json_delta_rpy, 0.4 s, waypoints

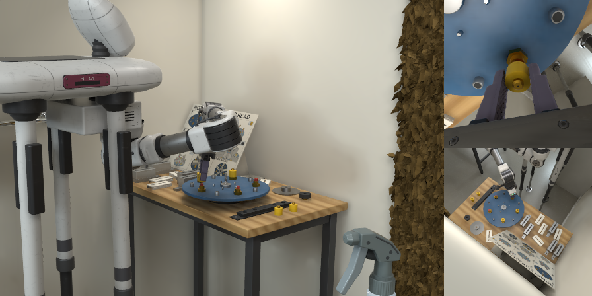R 543 -38 97, -12 8 -99, -58 -81 1, 26. Base. Camera -824 -1472 595, 70 69 -20, 70 -71 1

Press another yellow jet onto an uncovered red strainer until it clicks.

{"arm": {"position": {"x": 1.6, "y": -1.5, "z": -11.0}, "rotation": {"roll": 0.0, "pitch": -0.1, "yaw": 0.0}, "grip": 0.00}, "base": {"forward": -0.1, "left": 0.0, "turn_left": 0.0}}
